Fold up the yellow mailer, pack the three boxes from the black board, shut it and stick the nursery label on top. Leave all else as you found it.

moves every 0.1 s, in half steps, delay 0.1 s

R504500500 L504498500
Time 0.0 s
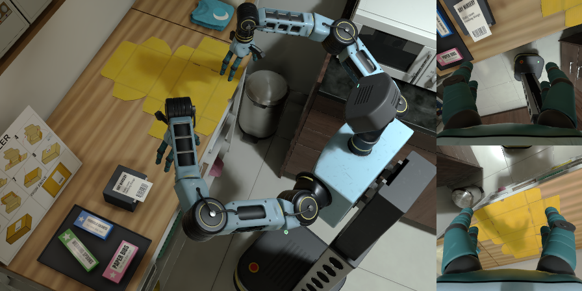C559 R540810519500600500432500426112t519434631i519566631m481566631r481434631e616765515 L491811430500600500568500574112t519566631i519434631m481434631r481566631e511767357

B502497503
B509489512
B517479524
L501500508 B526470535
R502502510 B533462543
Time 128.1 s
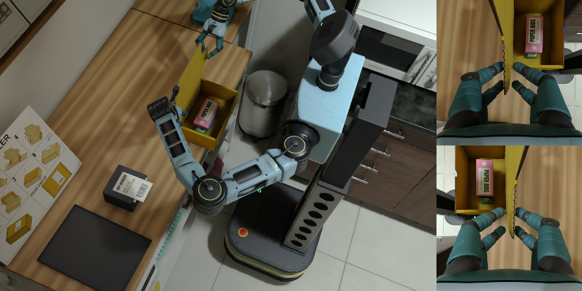C559 R512833552474585453407492537011t518487631i519514631m481512631r481488631e601781593 L484833479512584552594508466007t519511631i519488631m481489631r481510631e515790384

Rt500504500i500496500m500495500r500505500 Lt500495500i500506500m500506500r500494500
Rt500504500i500496500m500495500r500505500 Lt500495500i500503499m500501499r500499499
Rt500504500i500496500m500495500r500505500 Lt500497499i500506497m500507497r500493497
Rt500504501i500496501m500500499r500501500 Lt500490494i500518490m500519489r500480489
Rt500501500i500499500m500498499r500503499 Lt500483489i500529482m500530481r500470481
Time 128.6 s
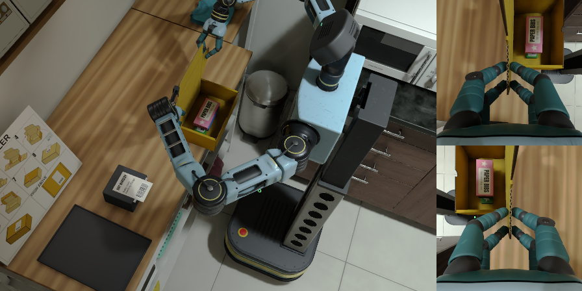C559 R512833552474585453407492537001t518493631i519509631m481508632r481492632e601781593 L484833479512584552594508466000t519507631i519492631m481493631r481507631e515790384

Rt500507496i500488494m500485493r500515493 Lt500481488i500531479m500532478r500468478
Rt500515491i500476486m500473485r500526485
Rt500519487i500470479m500467478r500532477 Lt500482490i500530480m500531479
R504498499500504500500t500518489m500469479r500532478 L504498499500496500500
R513498495498516501500i500471481 L513498495502484499500
R522498491496532501500i500472481r500531479 L522500491502470499500e517492472
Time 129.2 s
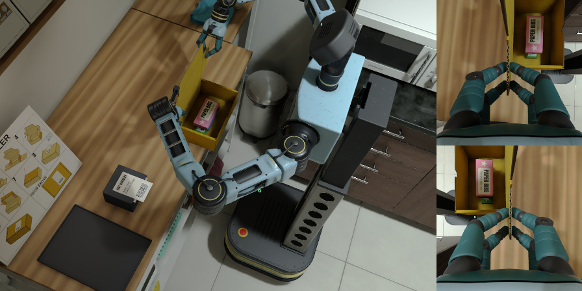C559 R513833552473585454409493541000t518494629i519507630m481507631r481494631e602781593 L485833479510584553595507470000t519506630i519493630m481493631r481506631e515789383

R523500488496542501500 L523500493504458499500e521490466
R517500489496548501500 L519500494504452499500
R509500490496550501500 L510500498506450498500
R501500491494552502500 L503500503506450498500
R494500490494552500500 L498500505506450498500
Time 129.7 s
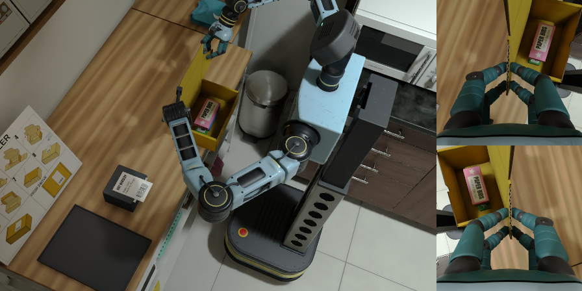C559 R515833550458584465428493569000t518494630i519507630m481507631r481495631e609781595 L487833479493583555600507502000t518506630i519494630m481493631r481505630e519788377

R489500489494552500500e502488499 L495500509503450497500
R485502489494552502500 L492502512505450496500t500481489i500529481r500471480
R482502488494552502500 L491502514506450498500
R480502487494552502500 L487502516506450498500
R477502486494552502500r500529481 L488502518506450498500
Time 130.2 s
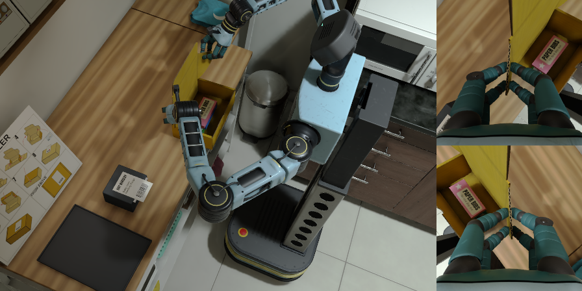C559 R511833549448583480456495590000t518494630i519507630m481507631r481495630e608778594 L484834481476583551593505536000t518506630i519494630m481493631r481505630e518787379

R474502484495552504500 L484502519506450498500
R472500485495552504500 L485500521504448500500
R472500485495552504500 L485500521504448500500e475496540
R472500485494552502500 L486500523504450500500e476492542
R472500485494552502500 L486500523506450498500
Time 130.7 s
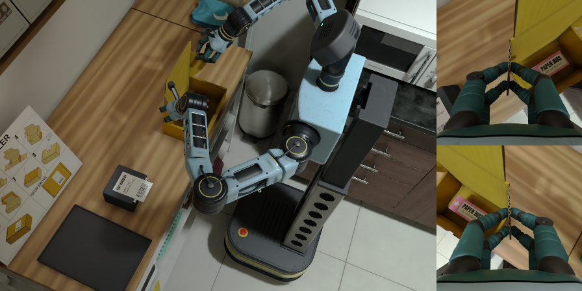C559 R506834547444582495487496599000t518494630i519507630m481507631r481495631e600776592 L481834484462582542578504563000t518506630i519494630m481493631r481505630e514787385

R474500484497552503500 L488500524504450499500
R474500483497552503500 L490500523504450499500
R474498483497552503500e435484468 L490498523504450499500
R475498482496552501500 L493498525504450499500
R477498481496552501500 L494498524504448499500
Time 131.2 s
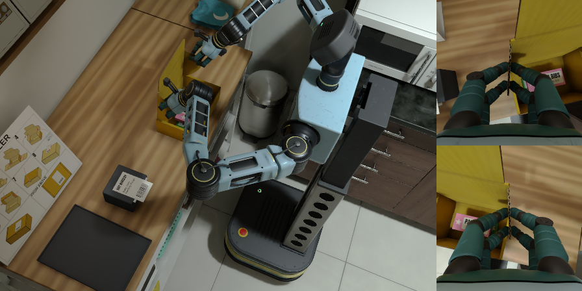C559 R500834544445582515526499597000t518494630i519507630m481507631r481494631e587773587 L478834489450582527549501587000t518506630i519494630m481493631r481505630e509786396

R482498481496552501500 L498498522504448499500
R488500481500550504500 L504500520503452503500
R506508483505536517500 L516508509508466514500
R523516482510522530500 L531516496513480527500
R537524481516508541500 L540524486518492538500
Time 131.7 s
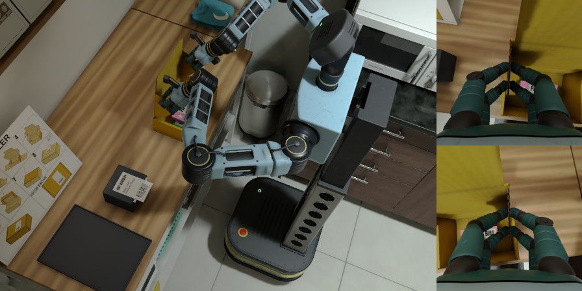C559 R499835541446578530549501587000t518494630i519506630m481507631r481494631e578773581 L479835492440578517526499597000t518507630i519494630m481493631r481505630e507787406

R544530480518502545500 L545530482520496544500
R543534483519500546500 L543536483520500546500
R541538484517500547500 L542538487520500546500i500528481m500532478r500471481e500520511
R536540483516500545500e468534479 L545540493520502544500e493450557
R532538483515500543500e446496451 L537540491518500540500e491382607
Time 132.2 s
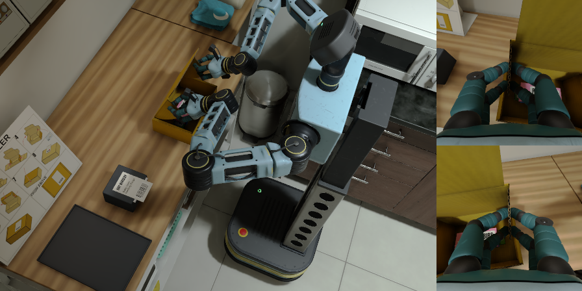C559 R507841538425554539549505587000t518494630i519507630m481507631r481494631e576779580 L487841489419553525526494596000t518507630i519494630m481493631r481506631e507791406

R522526489510500530500i500473482m500468478r500530480e449474449 L522528489511500528500e499384604
Le505420571
R507504497505500507500 L498504490500500506500
R503500497503500501500
hold
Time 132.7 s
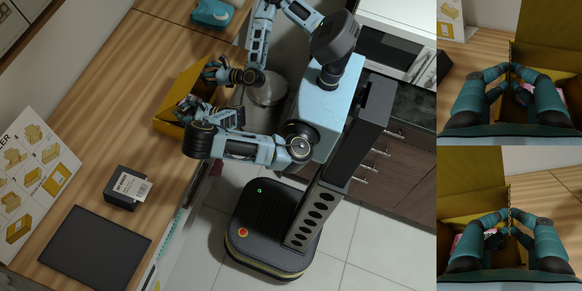C559 R509844537419541541548508587000t518494629i519507630m481507631r481494631e569776574 L489844488413541528527492596000t518506630i519494630m481493631r481506631e507776419

hold
hold
L502500499500498500500t500490495i500515492m500517491r500484492
Lt500501500i500501500m500501500r500501500
Lt500502500i500498500m500498500r500502500
Lt500504500i500496500m500496500r500504500
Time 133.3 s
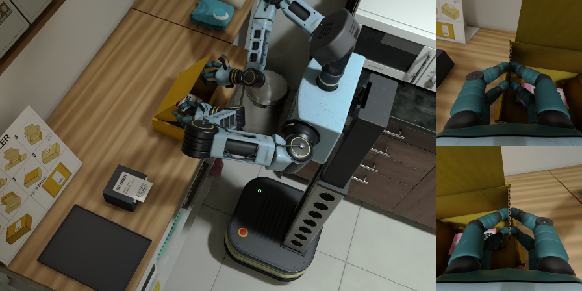C559 R509844537419542541548507587000t518494629i519507630m481507631r481494631e569776574 L489844488413541527527492596000t518508630i519493631m481492631r481507631e507775420

Lt500510500i500489500m500489500r500512500
Lt500515500i500484500m500484499r500515500
Lt500511501i500488501m500485499
Li500493500
Lm500499500
